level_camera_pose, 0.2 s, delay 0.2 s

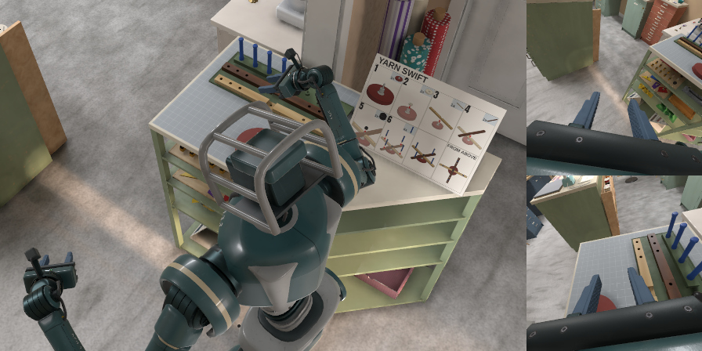R 21 1404 1361, -73 56 39, 48 3 87, 44. L -500 1374 732, -14 56 82, 99 1 16, 46. Base. Camera 1598, 1 81 58, 100 -1 0
R505851590427556539548503587044 L375843433486556582599501516046 B500500500

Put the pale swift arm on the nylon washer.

R516865603436564543556500583044
